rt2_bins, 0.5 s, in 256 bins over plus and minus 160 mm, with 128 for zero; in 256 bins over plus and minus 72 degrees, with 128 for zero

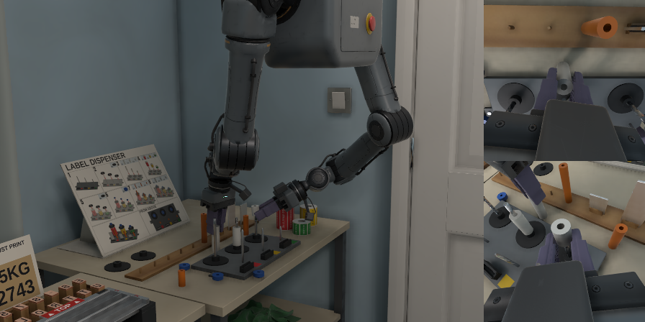R 305 -223 872, 68 57 -47, 64 -77 0, 22. L 375 -91 852, 17 -3 -98, -18 -98 0, 22. Base. Camera -547 1247 1347, 52 -84 -18, -85 -52 -2

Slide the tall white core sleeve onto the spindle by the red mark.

0 128 128 127 131 124 128 252 128 128 128 128 128 128 255 128 128 128
